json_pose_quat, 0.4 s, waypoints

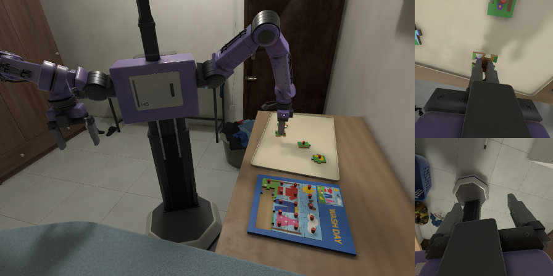R 381 -248 295, 0 0 -100, 0 -100 0, 94. L 113 567 77, -1 1 -100, 93 -37 -1, 11. Base. Camera 1068 89 649, -86 9 -50, 15 99 -7
{"right": {"position": [0.381, -0.248, 0.295], "rotation": [0.001, 1.000, -0.001, 0.000], "gripper": 0.094}, "left": {"position": [0.113, 0.567, 0.077], "rotation": [0.005, -0.828, -0.561, 0.001], "gripper": 0.011}, "base": [0.000, 0.000, 0.000]}

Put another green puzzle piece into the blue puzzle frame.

{"right": {"position": [0.381, -0.249, 0.295], "rotation": [0.000, 1.000, 0.000, 0.000]}, "left": {"position": [0.226, 0.507, 0.077], "rotation": [0.002, -0.944, -0.329, -0.001], "gripper": 0.000}}
